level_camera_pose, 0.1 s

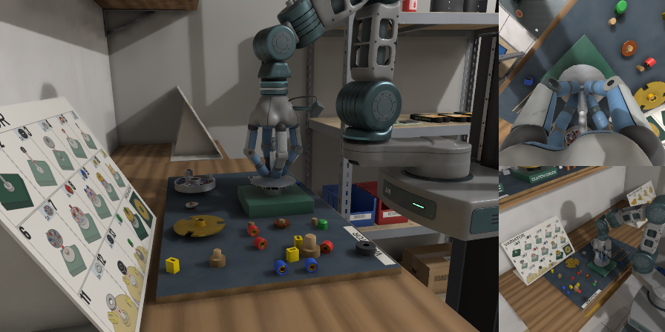R 49 198 782, -1 100 -1, -97 -1 -24, 18, tips 0 -18 157, 19 0 157, 0 20 158, -19 0 157. Base. Camera 1154, -1 24 97, 100 2 0
R512550446499600499403499476018t500500500i500500500m500500500r500500500 B500500500

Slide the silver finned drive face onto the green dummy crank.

R512550446499600499403499476023t500497500i503500500m500503500r497500500
